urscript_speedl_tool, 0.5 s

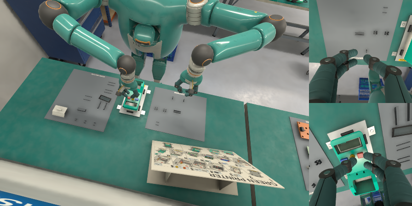R -80 678 391, -3 100 2, -89 -4 46, 13, tips 0 -16 146, 12 14 147, -12 14 147. L 188 593 373, 0 100 0, -98 0 20, 12, tips 0 15 146, 12 -14 147, -12 -14 147. Base. Camera 761, 7 89 46, 100 -8 0

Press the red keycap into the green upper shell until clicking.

speedl(in_tool([0.001, 0.002, -0.019, 0.00, 0.00, 0.00]), a=5) # right
rq_move(229) # right
set_thumb([0.000, 0.003, 0.000]) # right
set_index([0.000, 0.000, 0.000]) # right
set_middle([0.000, 0.000, 0.000]) # right
speedl(in_tool([0.000, 0.000, 0.000, 0.00, 0.00, 0.00]), a=5) # left
rq_move(231) # left
set_thumb([0.000, 0.000, 0.000]) # left
set_index([0.000, 0.000, 0.000]) # left
set_middle([0.000, 0.000, 0.000]) # left
set_base([0.000, 0.000, 0.000])
